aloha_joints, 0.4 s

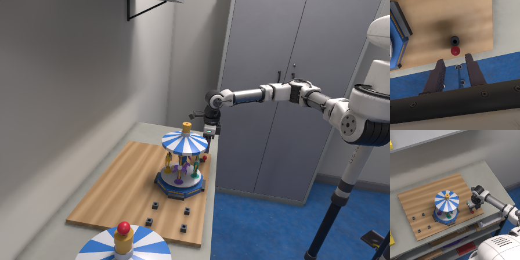R joints 80 90 -99 102 -92 81 22, 677 -251 92, 0 0 -100, -1 -100 0, 36. Torso joints 681. Base. Camera 681 696 611, 6 -91 -42, -99 -12 12
[1.403, 1.563, -1.730, 1.774, -1.608, 1.420, 0.386, 0.33, 0.681, 0.000, 0.000, 0.000]

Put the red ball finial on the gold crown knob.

[1.403, 1.529, -1.754, 1.762, -1.649, 1.395, 0.373, 0.33, 0.680, 0.000, 0.000, 0.000]
